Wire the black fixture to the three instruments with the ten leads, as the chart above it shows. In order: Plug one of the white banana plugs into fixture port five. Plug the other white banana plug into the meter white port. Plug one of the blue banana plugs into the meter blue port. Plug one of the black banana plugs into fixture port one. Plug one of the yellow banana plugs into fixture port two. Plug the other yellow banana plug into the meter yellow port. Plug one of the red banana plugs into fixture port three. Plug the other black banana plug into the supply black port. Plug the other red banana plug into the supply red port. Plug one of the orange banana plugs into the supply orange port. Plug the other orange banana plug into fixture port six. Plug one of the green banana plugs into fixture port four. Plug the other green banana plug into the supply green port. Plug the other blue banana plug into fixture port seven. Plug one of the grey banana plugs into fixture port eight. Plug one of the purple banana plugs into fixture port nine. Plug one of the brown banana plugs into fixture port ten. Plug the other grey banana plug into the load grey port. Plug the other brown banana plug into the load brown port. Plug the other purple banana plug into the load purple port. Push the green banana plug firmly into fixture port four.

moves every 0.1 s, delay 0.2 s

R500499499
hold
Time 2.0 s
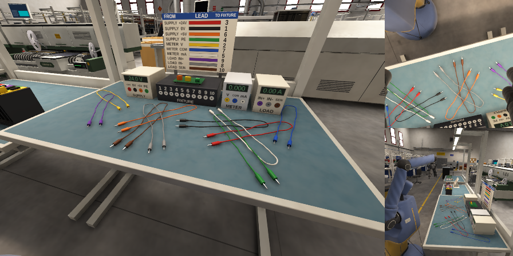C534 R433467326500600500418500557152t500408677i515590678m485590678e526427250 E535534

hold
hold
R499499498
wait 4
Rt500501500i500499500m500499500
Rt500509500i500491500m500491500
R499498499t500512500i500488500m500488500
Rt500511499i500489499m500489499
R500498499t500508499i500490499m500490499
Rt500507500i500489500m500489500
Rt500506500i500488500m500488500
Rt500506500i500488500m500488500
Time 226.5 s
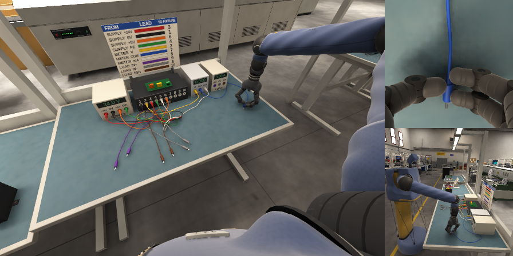C548 R584650445497600495586500448003t500486659i515509660m485513661e638528359 E485548

R476450495498519498500e487481505
R461463493498522498500e479485512
R451478491497524497500e471482516
R445490490497526498500e467485519
R443496489497528498500
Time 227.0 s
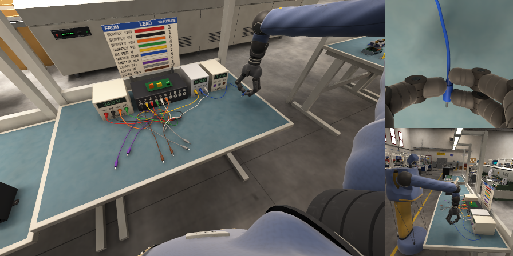C548 R572630443498600494566497425003t500486659i515509660m485513661e631517362 E485548

R443498488497529499500e470497518
R444499489497530499500e469495517
R444498489497531500500e472501516
R443499488496532501500e476510516
R444498488496532501500e478513515
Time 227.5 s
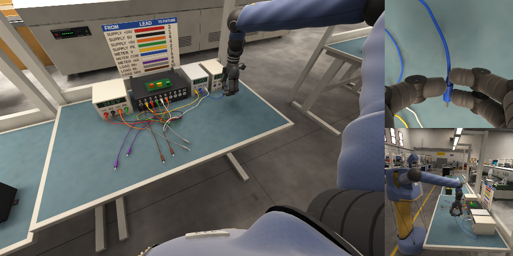C548 R542629438497599489518490402003t500486659i515509660m485513661e616514371 E485548

R445499489496532501500e479512514
R444498489497531502500e478503511
R444498488497531502500e479502510
R444498488498530502500e482510510
R444499489498529503500e483517511
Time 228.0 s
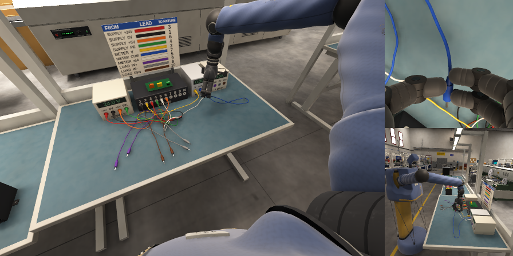C548 R512629432488598486462483409003t500486659i515509660m485513661e604516377 E485548

R445502490498527503500e483519511
R445504493498526503500e479519512
R449515501499524503500e477524513
R455525509499521503500e477529513
R469531515499517503500e481538512
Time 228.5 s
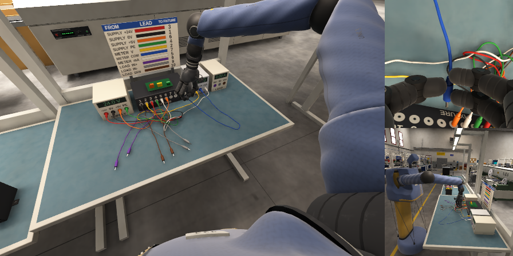C548 R483630428479597491423478440003t500486659i515509660m485513661e592524383 E485548

R481531517500513502500
R491524515501508502500
R495514509
R498506504501501501500
hold
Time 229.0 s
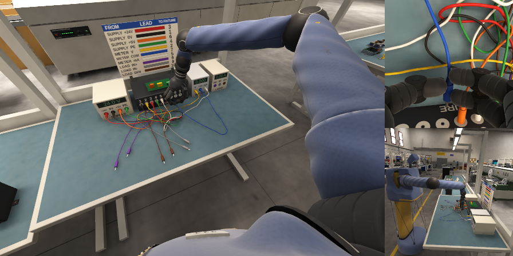C548 R470645435474596494412474461003t500486659i515509660m485513661e585538387 E485548

hold
hold
hold
R500499499
R500499499
hold
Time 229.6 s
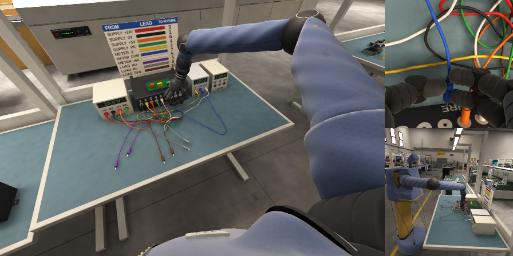C548 R470647436474596495412474461003t500486659i515509660m485513661e585538387 E485548

hold
R498498504505501501500
R495498509508502503500
R494499511506501503500
R494499511503500501500
R494499511
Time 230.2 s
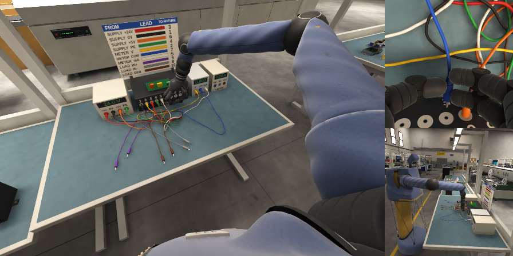C548 R469647440471596502412474460003t500486659i515509660m485513661e587539387 E485548

R494499509
R495499508
R496498508
R496499508e490499502
R495499509
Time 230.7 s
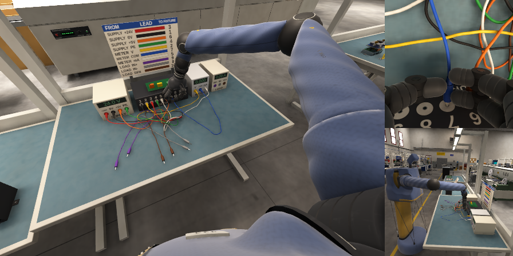C548 R466647446471596503412475460003t500486659i515509660m485513661e583540388 E485548

R495498510
R494498511
R496499508
hold
R499499503
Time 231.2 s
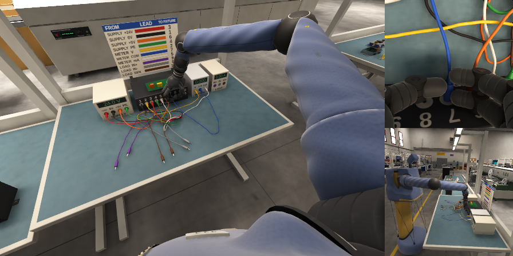C548 R465647449471596503412475460003t500486659i515510660m485513661e579539390 E485548

R500499499
R501498498
hold
hold
Rt500517489i500487492m500484491
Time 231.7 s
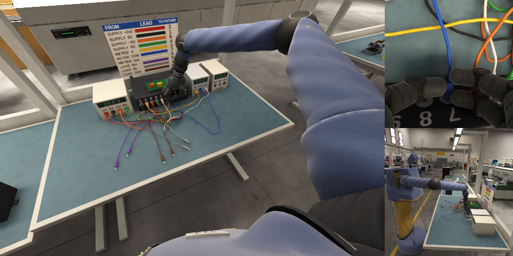C548 R465647448471596503412475460003t500486659i515510660m485513661e581539388 E485548

Rt500507495i500497496m500493495
R500499498t500495500i500508499m500504498
Rt500491501i500512500m500508499
Rt500489501i500512501m500509499
Rt500494500i500507501
Ri500502500m500502500
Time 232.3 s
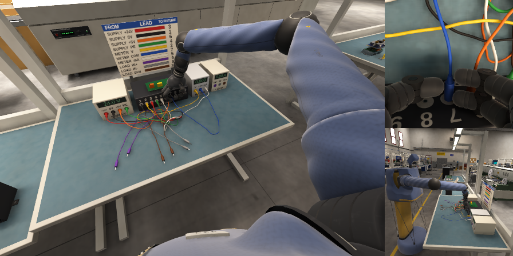C548 R465647448471596503412475460019t500478660i515520660m485519660e581539388 E485548

Rt500501499
R501495498
R504488495
R508481488500494500500
R512474478500482499500
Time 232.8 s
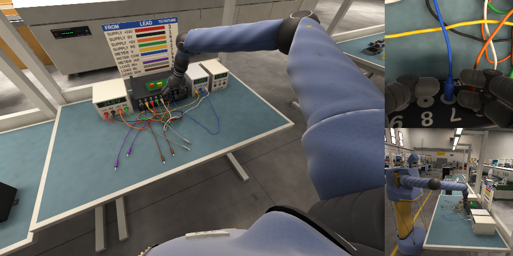C548 R467644446471596503412475459022t500477658i515522660m485522660e583538388 E485548

R515475470500471497500e506475495
R513481465501463497500e499474496
R510489464501458497500e491476498
R508494465501456497500
R507497467501456497500
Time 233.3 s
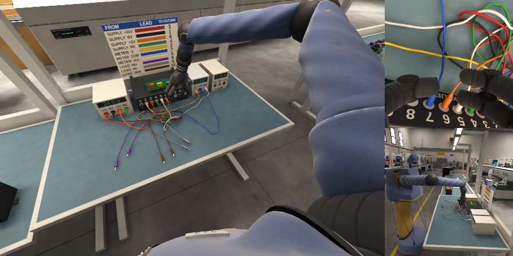C548 R473635430477597490451479415022t500477658i515522660m485522660e586526385 E485548

R507499468501457497500
R506498469502457497500e480476498
R506498469503457498500e480475497
R505498470503457499500e482478497
R505499471502457499500e483480497
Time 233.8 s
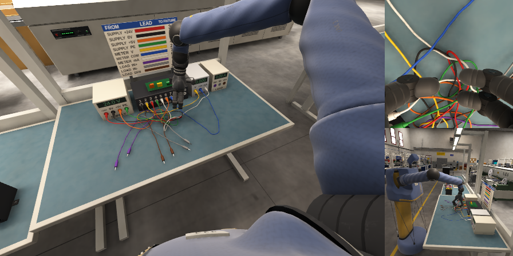C548 R477635415491598483519485403022t500477658i515522660m485522660e579513384 E485548

R506498471502457500500e485480496
R506499471502458501500e489481495
R506498471503458501500e491481494
R506498470502457502500e493482494
R506498469502457502500e496483494
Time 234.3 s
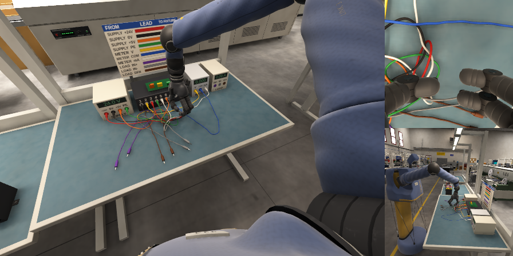C548 R481635401503599486582490444022t500477658i515522660m485522660e573502381 E485548

R506498469501457502500e498485494
R506501468501457503500e500487494
R507504467500458503500e510503500
R507509467500458503500e512514504
R507519470499458503500e507514505
